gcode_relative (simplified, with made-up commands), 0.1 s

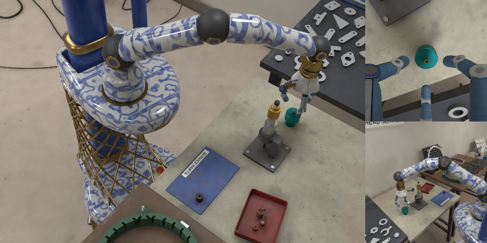R 460 434 111, -1 0 -100, -76 65 1, 64, tips 0 -40 147, 35 20 146, -35 20 146. Base. Camera 983 -476 1213, -49 39 -78, 60 80 2

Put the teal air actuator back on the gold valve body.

G91 G1 X0.1 Y0.1 Z-1.0 A-0.1 B0.1 C0.3 S64.0
